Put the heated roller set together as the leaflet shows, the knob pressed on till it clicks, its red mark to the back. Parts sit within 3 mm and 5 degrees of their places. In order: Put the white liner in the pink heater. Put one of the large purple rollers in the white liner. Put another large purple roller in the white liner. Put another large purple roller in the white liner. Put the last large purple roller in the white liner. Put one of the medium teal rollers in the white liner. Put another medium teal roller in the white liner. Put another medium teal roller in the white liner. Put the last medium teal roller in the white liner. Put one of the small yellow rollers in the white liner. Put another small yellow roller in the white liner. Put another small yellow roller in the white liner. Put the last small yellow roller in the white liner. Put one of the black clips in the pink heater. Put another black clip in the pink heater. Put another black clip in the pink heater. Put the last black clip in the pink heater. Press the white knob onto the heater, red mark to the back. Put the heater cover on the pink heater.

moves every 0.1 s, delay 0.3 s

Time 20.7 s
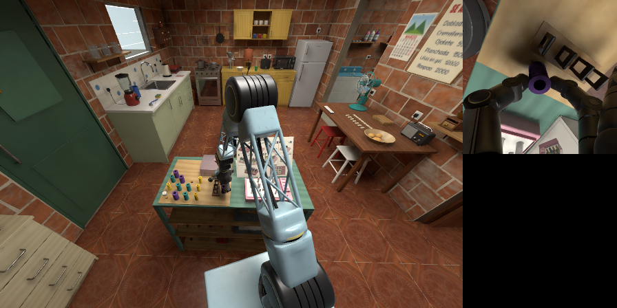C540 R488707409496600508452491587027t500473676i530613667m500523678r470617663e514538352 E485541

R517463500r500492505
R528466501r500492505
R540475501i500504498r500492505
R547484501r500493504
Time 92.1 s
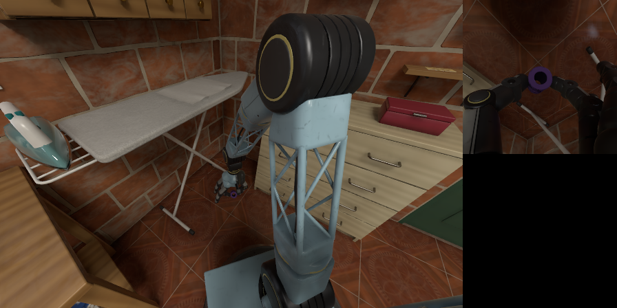C540 R504675374500600500402500482029t500471676i530594676m500524678r470594677e528511312 E485541

R500481500e500481500
R500477500e501479498
R500474500e502478495
R500477500e501479497
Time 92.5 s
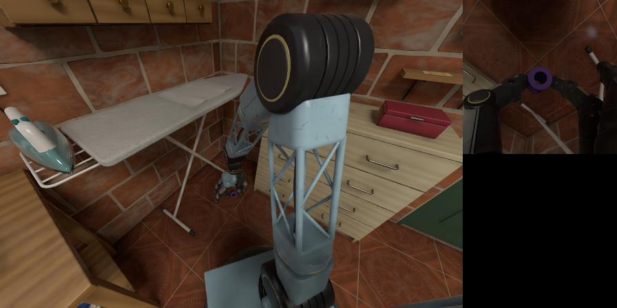C540 R504675374500600500402500482029t500471676i530594676m500524678r470595676e528511311 E485541

R500479500e501480499
R500481500e500480501
R500480500e499480501
R500480501e499480500
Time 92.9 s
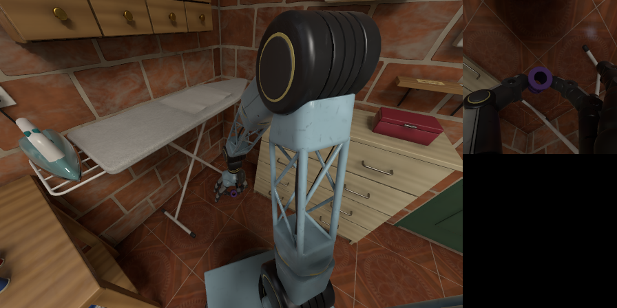C540 R504673374500600500402500482029t500471676i530594676m500524678r470595676e528510310 E485541

R500480500e500480500
R500480500e501480500
R500480500e500480500
R500481500e500480500
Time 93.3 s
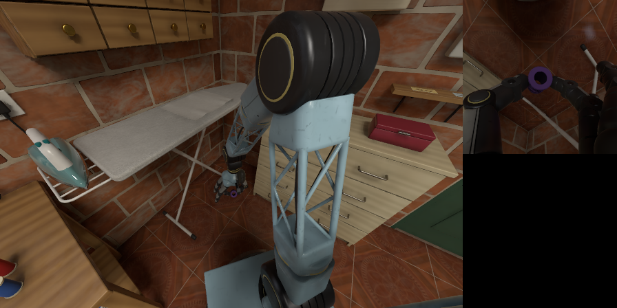C540 R504673374500600500402500482029t500471676i530594676m500524678r470595676e528510310 E485541

R500479500e500480499
R500479500e500480499
R500480500e500480500
R500482500e500480502
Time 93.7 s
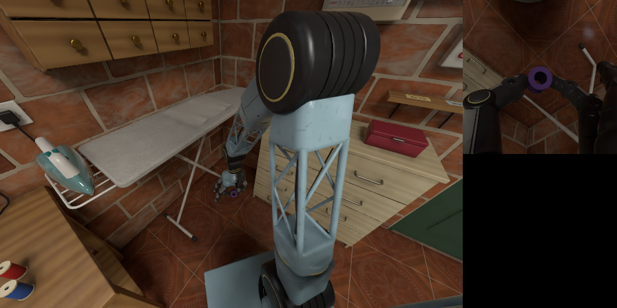C540 R504673374500600500402500482029t500471676i530594676m500524678r470595676e528510310 E485541

R500480500e500479501
R500478500e500479499
R500479500e500480500
R500480500e500480500
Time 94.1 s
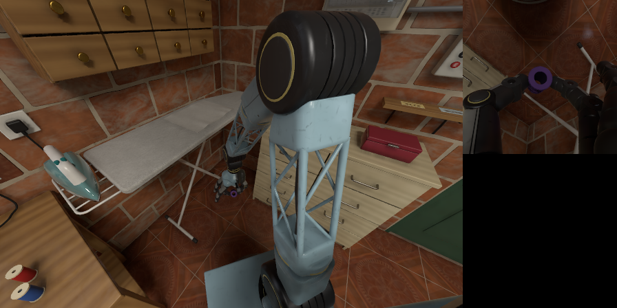C540 R504673374500600500402500482029t500471676i530594676m500524678r470595676e528510310 E485541

R500480500e500480500
R500479500e500480500
R500480500e500480500
R500481500e499480501
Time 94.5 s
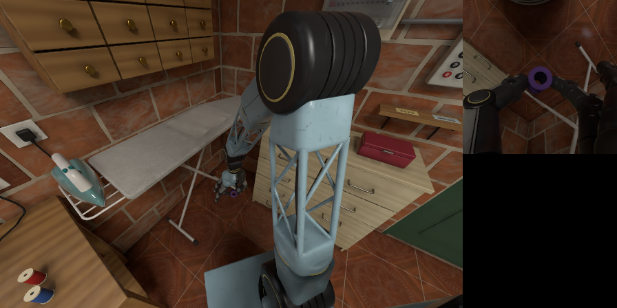C540 R504673374500600500402500482029t500471676i530594676m500524678r470595676e528510310 E485541

R500480500e500480500
R500480500e500480500
R501480500e500480500
R500481500e500480501
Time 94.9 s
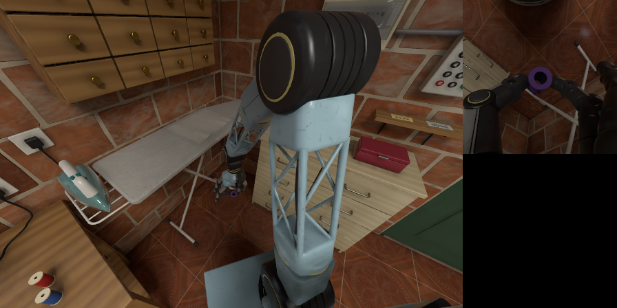C540 R504673374500600500402500482029t500471676i530594676m500524678r470595676e528510310 E485541

R500482500e499480502
R500484500e498481504
R500488500e499485504
R500493500e499492502
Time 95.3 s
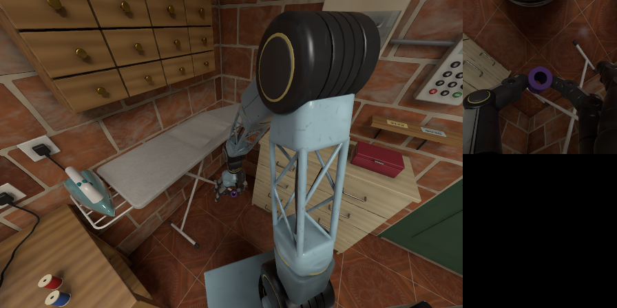C540 R504673374500600500402500482029t500471676i530594676m500524678r470595676e528510310 E485541

hold
hold
hold
hold
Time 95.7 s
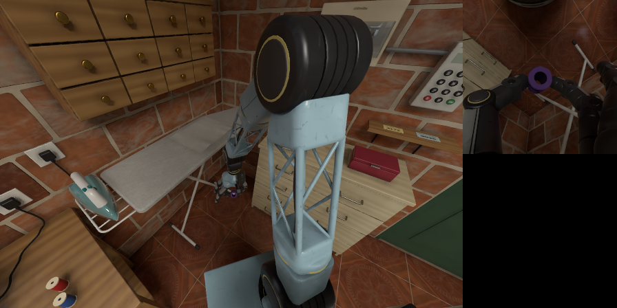C540 R504675374500600500402500482029t500471676i530594676m500524678r470595676e527511312 E485541

R500498500
R500496500e501496500
R500492500e500491500
R501487500e500487500
R500484500e500483500
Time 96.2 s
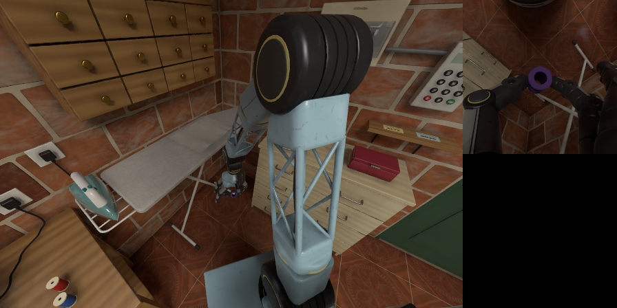C540 R504675374500600500402500482029t500471676i530594676m500524678r470595676e527511311 E485541

R500480500e500481500
R500477500e501479497
R500475500e502478495
R500477500e501479498
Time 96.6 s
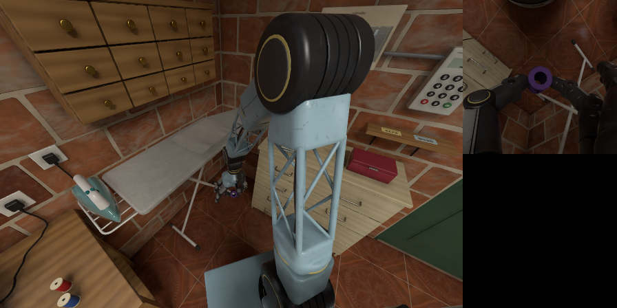C540 R504675374500600500402500482029t500471676i530594676m500524678r470595676e528511311 E485541

R500479500e500479499
R500479500e500480499
R500479500e501480499
R500480500e500480500
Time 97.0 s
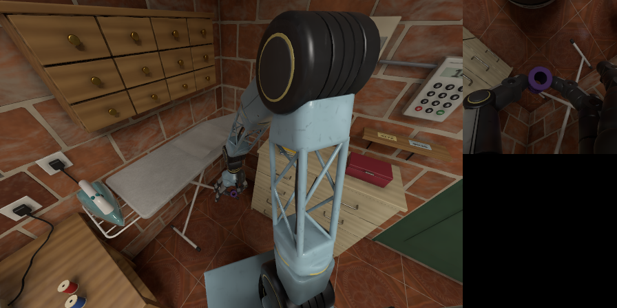C540 R504673374500600500402500482029t500471676i530594676m500524678r470595676e528510310 E485541

R500480500e500480500
R500481500e500480500
R501481500e500481501
R500481500e500480501
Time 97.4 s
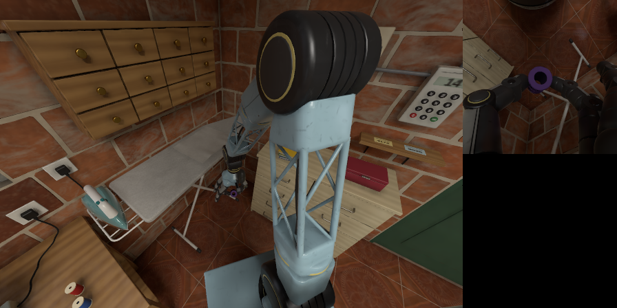C540 R504673374500600500402500482029t500471676i530594676m500524678r470595676e528510310 E485541

R500479500e500479500
R500479500e499479500
R500479500e500479500
R500480500e500480500
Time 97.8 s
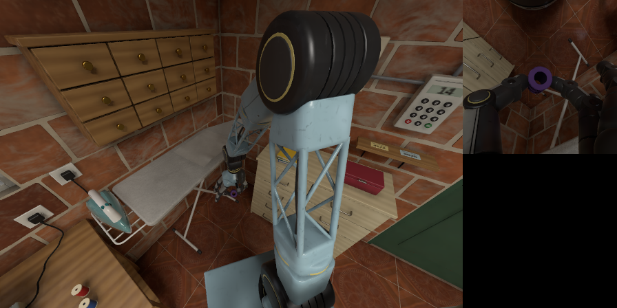C540 R504673374500600500402500482029t500471676i530594676m500524678r470595676e528510310 E485541

R500479500e500480499
R500480500e500480500
R500479500e500480500
R500480500e500480500
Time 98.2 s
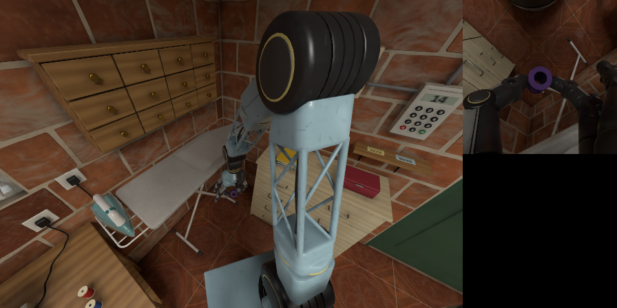C540 R504673374500600500402500482029t500471676i530594676m500524678r470595676e528510310 E485541

R500480500e500480500
R500480500e500480500
R500480500e500480500
R500480500e500480500
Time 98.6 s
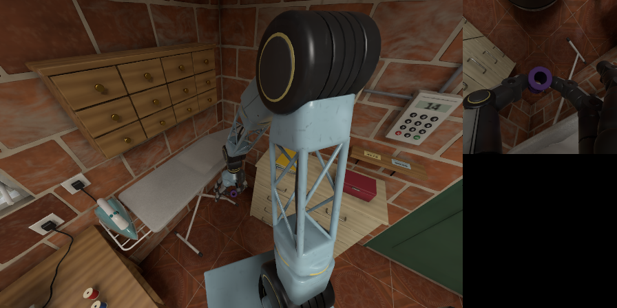C540 R504673374500600500402500482029t500471676i530594676m500524678r470595676e528510310 E485541

R500480500e500480500
R500481500e500480501
R501480500e500480500
R501480500e500480499
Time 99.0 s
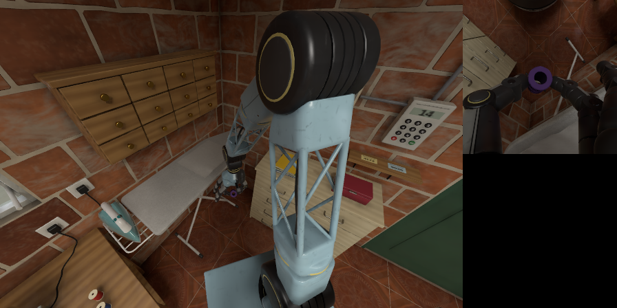C540 R504673374500600500402500482029t500471676i530594676m500524678r470595676e528510310 E485541

R500481500e500481501
R500485500e499482504
R500489500e498485505
R500493500e498491503
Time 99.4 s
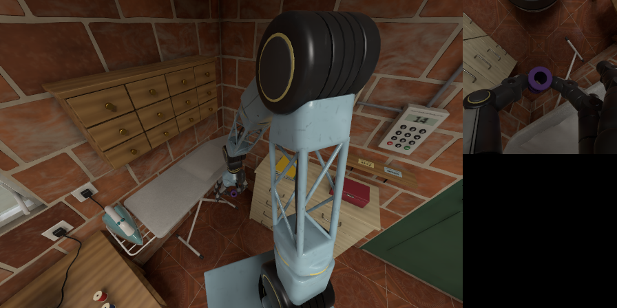C540 R504673374500600500402500482029t500471676i530594676m500524678r470595676e528510310 E485541

hold
hold
hold
hold
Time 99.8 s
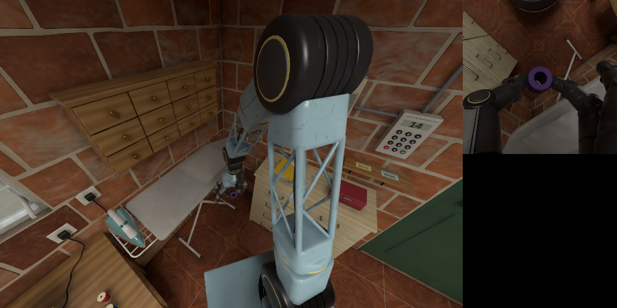C540 R504675374500600500402500482029t500471676i530594676m500524678r470595676e527511312 E485541

hold
Ri500501500m500490497 B499500495
B498500486
B497500476
R502500500 B495500467
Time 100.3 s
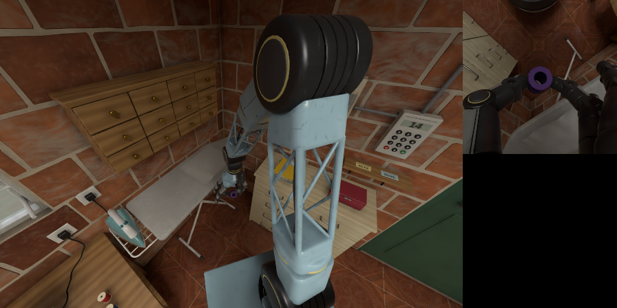C540 R504675374500600500402500482029t500471676i530594676m500524678r470595676e527511311 E485541

B494500459
B493500451
B491500444
B490500438
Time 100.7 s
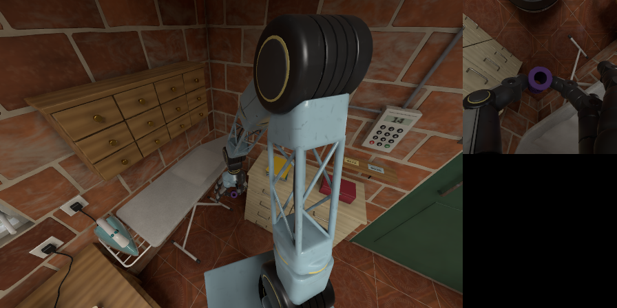C540 R504675374500600500402500482029t500471676i530595676m500524678r470595676e527511311 E485541

R501499500 B490501433
B490501429
B489501426
B489501425
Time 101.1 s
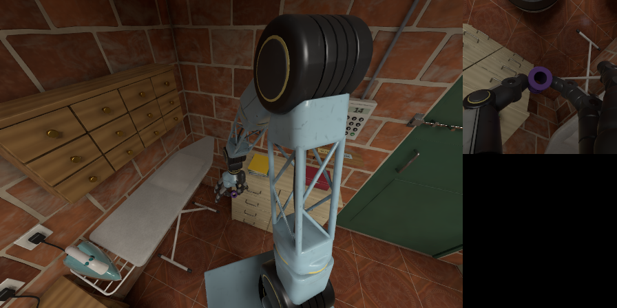C540 R504675374500600500402500482029t500471676i530595676m500524678r470595676e526511312 E485541

B489501425
B489501426
B489501427
B489501430
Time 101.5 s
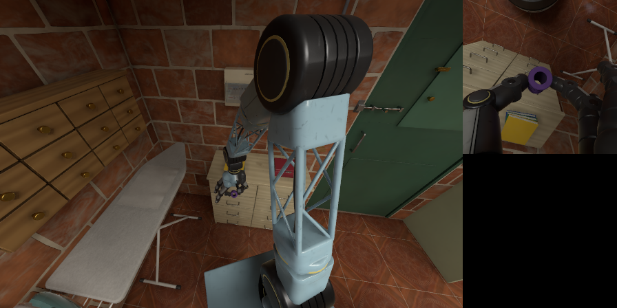C540 R504675374500600500402500482029t500471676i530595676m500524678r470595676e526511312 E485541

B490501435
B491501441
B492501447
B493500455
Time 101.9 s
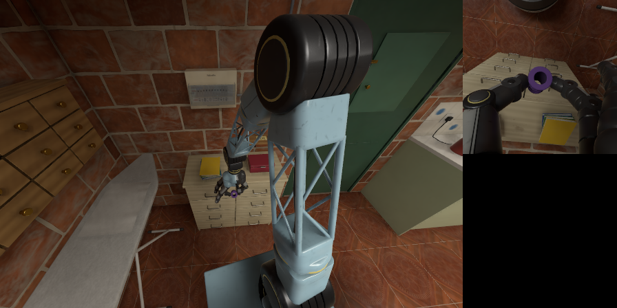C540 R504675374500600500402500482029t500471676i530595676m500524678r470595676e526511312 E485541

B495500463
B496500471
R499500500 B497500479
R499499499 B498500489
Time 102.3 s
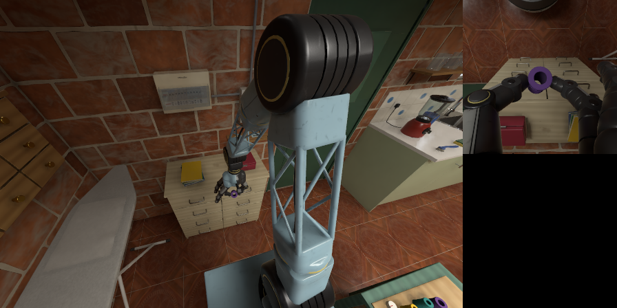C540 R504675374500600500402500482029t500471676i530595676m500524678r470595676e527511312 E485541

B498500497
R499500500 B494500500
B487500501
B480500501
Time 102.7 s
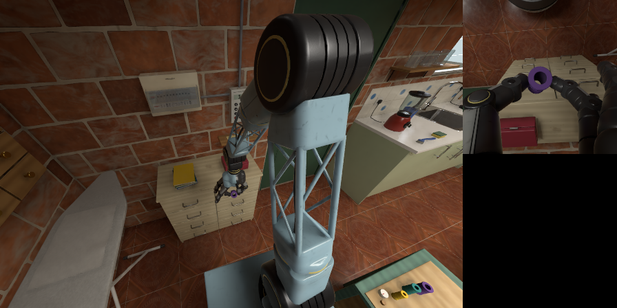C540 R504675374500600500402500482029t500471676i530595676m500524678r470595676e527511311 E485541

B474500501
B467500501
B460500501
B455500501
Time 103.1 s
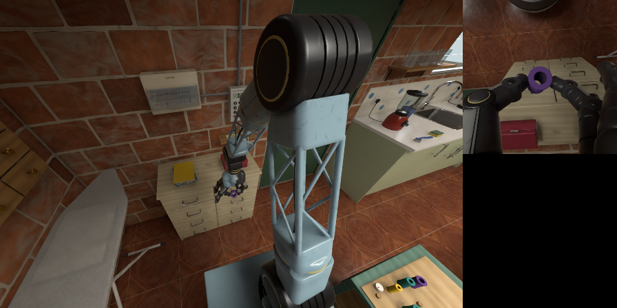C540 R504675374500600500402500482029t500471676i530595676m500524678r470595676e527511313 E485541

B450500500
B445500500
B440500500
B436500501
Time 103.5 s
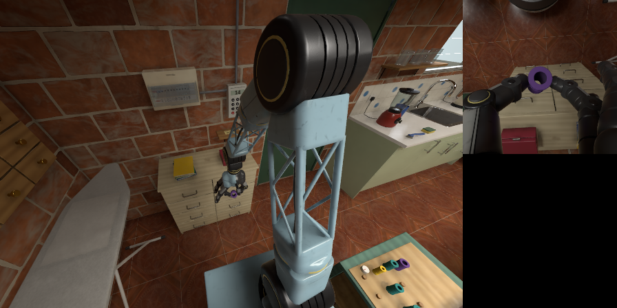C540 R504675374500600500402500482029t500471676i530595676m500524678r470595676e527511314 E485541

B434500501
B432500500
B429500500
B428500500
